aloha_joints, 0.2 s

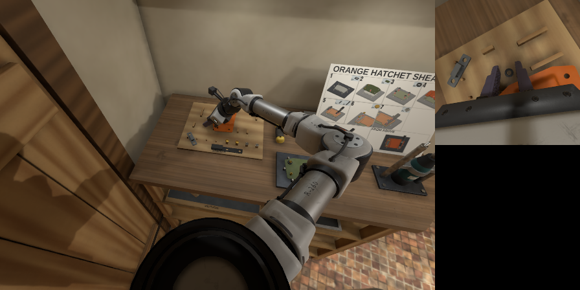R joints 59 85 -104 89 -72 44 -41, 842 -16 29, 32 52 -79, 86 -50 2, 29. Torso joints 657. Base. Camera 244 -6 640, 61 -5 -79, -9 -100 0
[1.021, 1.476, -1.813, 1.553, -1.251, 0.764, -0.714, 0.26, 0.657, 0.000, 0.000, 0.000]

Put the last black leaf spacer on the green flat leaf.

[1.018, 1.465, -1.818, 1.543, -1.253, 0.761, -0.726, 0.26, 0.657, 0.000, 0.000, 0.000]
